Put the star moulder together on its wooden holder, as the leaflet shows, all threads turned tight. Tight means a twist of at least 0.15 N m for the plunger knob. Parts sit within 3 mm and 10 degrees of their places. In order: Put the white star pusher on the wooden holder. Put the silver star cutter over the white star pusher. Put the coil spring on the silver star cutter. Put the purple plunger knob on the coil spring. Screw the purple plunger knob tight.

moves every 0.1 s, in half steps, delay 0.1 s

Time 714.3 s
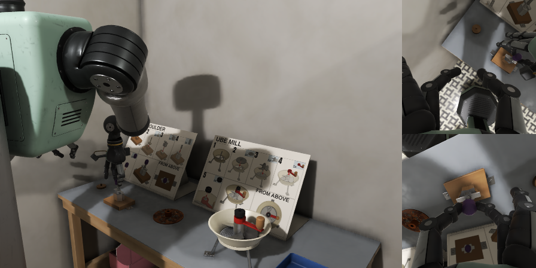C516 R417635558500600500454500589018t500482644i523578645m500517646r477584643e449556487 L370604549508587549599500485028t500524645i523397629m500478647r477398629e345597445

R501498496499610502500e499498502
R501498496502610501500e499498502
R502498497502604501500e502498501
R502496497499584502500e499496502
R502496497500562500500
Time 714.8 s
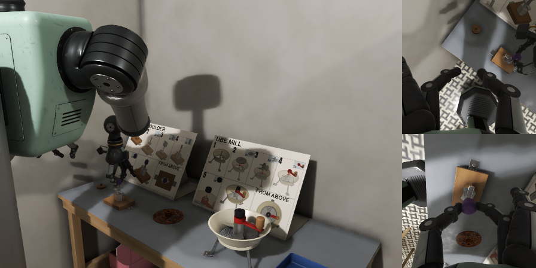C516 R417635558500600500547500588018t500481644i523578645m500517646r477584643e449556487 L370604549508587549599500485028t500524645i523397629m500478647r477398629e345597445

R500498497500532500500e497500500
hold
R501498496500504500500
hold
hold
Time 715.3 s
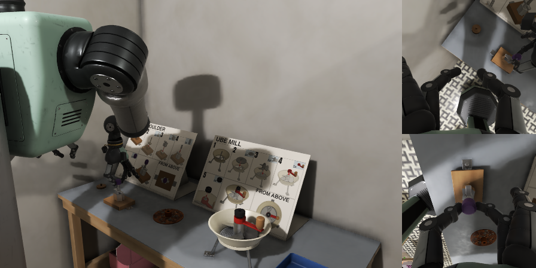C516 R417635558500600500564500577018t500481644i523578645m500517646r477584643e449557487 L370604549508587549599500485028t500524645i523397629m500478647r477398629e345597445

Rt500521491m500467483r500503498
R501496498t500506498m500489497r500501499
Rt500499500m500500501r500501500
Rm500500499
R501498496t500500499m500500499r500502499
Rt500500499m500500499
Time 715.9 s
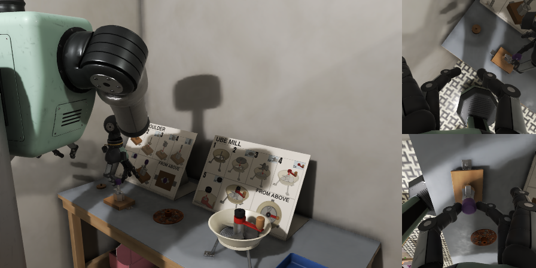C516 R417635558500600500564500577023t500479644i523578645m500520646r477584643e449556487 L370604549508587549599500485028t500524645i523397629m500478647r477398629e345597445

Rt500497500i500504498m500503500r500503498
Rt500492501i500512493m500508500r500508494
Rt500490501i500515491m500509500r500510493
Rt500493501i500515490m500505500r500515489
Rt500497500i500513491
